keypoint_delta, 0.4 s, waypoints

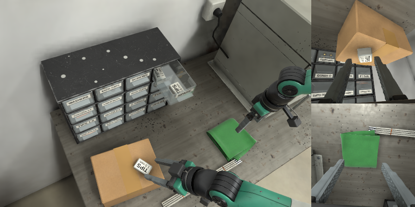R 397 671 357, 0 100 0, -87 0 -49, 80. L 71 689 197, -59 72 37, -53 0 -85, 47. Base. Camera 1692, 9 84 53, 99 -11 0

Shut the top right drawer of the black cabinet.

R500500500499500501499500501 L538434562512492553528490524 B500500500
